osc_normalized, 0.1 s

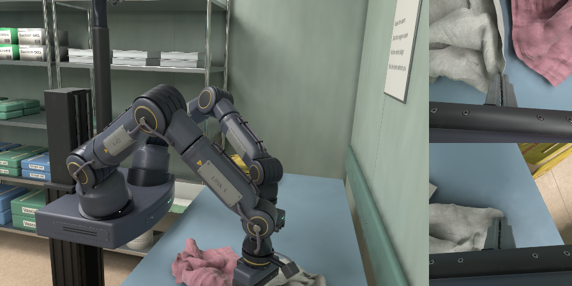R 546 -331 854, 0 0 -100, -46 -89 0, 2. L 529 -134 895, 0 -1 -100, -95 31 0, 2. Base. Camera 628 -1029 1409, -25 94 -24, 96 27 3

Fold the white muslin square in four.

[0.003, 0.005, 0.087, 0.020, -0.001, -0.069, 0.96, 0.010, 0.013, 0.053, -0.017, -0.003, 0.019, 0.96, 0.000, 0.000, 0.000]
